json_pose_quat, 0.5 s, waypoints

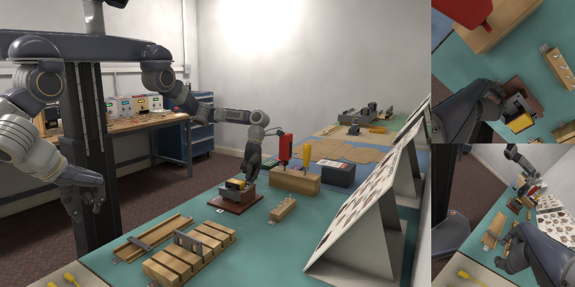R 333 -253 162, 0 4 -100, 0 100 4, 15, tips 15 26 124, 16 68 126, 6 44 74, -10 40 66, -21 39 59. L 403 334 81, 0 -87 -49, 0 -49 87, 9, tips 18 -56 117, 21 -80 126, 3 -81 125, -9 -33 67, -20 -34 62. Base. Camera 934 -541 479, -59 77 -25, 79 61 -2
{"right": {"position": [0.333, -0.253, 0.162], "rotation": [0.000, -0.001, -1.000, -0.021], "gripper": 0.015, "thumb": [0.015, 0.026, 0.124], "index": [0.016, 0.068, 0.126], "middle": [0.006, 0.044, 0.074], "ring": [-0.010, 0.040, 0.066], "little": [-0.021, 0.039, 0.059]}, "left": {"position": [0.403, 0.334, 0.081], "rotation": [0.503, 0.864, -0.002, 0.000], "gripper": 0.009, "thumb": [0.018, -0.056, 0.117], "index": [0.021, -0.080, 0.126], "middle": [0.003, -0.081, 0.125], "ring": [-0.009, -0.033, 0.067], "little": [-0.020, -0.034, 0.062]}, "base": [0.000, 0.000, 0.000]}

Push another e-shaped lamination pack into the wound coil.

{"right": {"position": [0.332, -0.253, 0.163], "rotation": [0.002, -0.004, -1.000, -0.023], "gripper": 0.016, "thumb": [0.015, 0.027, 0.124], "index": [0.015, 0.068, 0.126], "middle": [0.006, 0.044, 0.075], "little": [-0.021, 0.039, 0.060]}, "left": {"position": [0.403, 0.314, 0.089], "rotation": [0.503, 0.864, -0.001, 0.001], "thumb": [0.018, -0.055, 0.117], "index": [0.021, -0.080, 0.125], "middle": [0.004, -0.080, 0.125], "ring": [-0.010, -0.033, 0.067], "little": [-0.018, -0.034, 0.062]}}
